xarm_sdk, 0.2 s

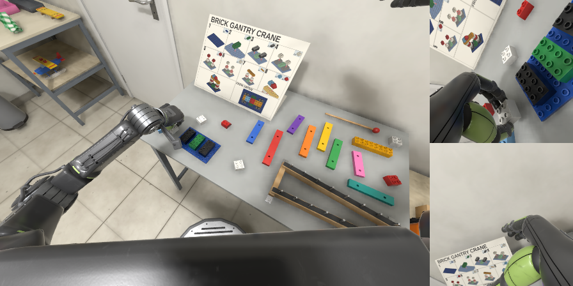R 436 -270 1277, 73 48 -49, 53 -85 -5, 96, tips 15 -12 123, 21 106 124, 4 106 125, -13 107 122, -28 104 102. L 507 143 841, 26 30 -92, -76 66 0, 26, tips 15 -26 124, 24 -67 125, 6 -67 125, -10 -40 58, -21 -40 53. Base. Head -3 57. Camera 92 -4 1358, 54 -3 -84, -5 -100 0
right.set_servo_cartesian([436.5, -270.3, 1277.5, -174.3, -60.6, 27.2])
right.set_gripper_position(850)
right.move_thumb(14.9, -12.0, 123.1)
right.move_index(21.1, 105.6, 124.2)
right.move_middle(3.9, 106.3, 125.3)
right.move_ring(-12.5, 106.7, 121.6)
right.move_little(-28.2, 104.4, 102.2)
left.set_servo_cartesian([507.3, 143.0, 840.9, 179.9, 23.6, -131.0])
left.set_gripper_position(230)
left.move_thumb(14.7, -26.1, 124.1)
left.move_index(23.5, -66.8, 125.5)
left.move_middle(6.5, -67.3, 125.0)
left.move_ring(-9.6, -40.1, 58.4)
left.move_little(-21.2, -39.8, 52.9)
base.move(0.0, 0.0, 0.0)
head.move(-2.9, 57.2)

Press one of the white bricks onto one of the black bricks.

right.set_servo_cartesian([436.3, -270.6, 1277.5, -174.5, -60.7, 27.4])
left.set_servo_cartesian([494.9, 123.6, 862.6, 179.8, 23.6, -143.3])
left.set_gripper_position(96)
left.move_thumb(16.7, -47.3, 118.1)
left.move_index(22.2, -54.3, 122.0)
left.move_middle(6.1, -56.7, 121.4)
left.move_ring(-9.6, -41.0, 57.0)
left.move_little(-21.2, -40.8, 51.2)
head.move(-2.8, 57.2)
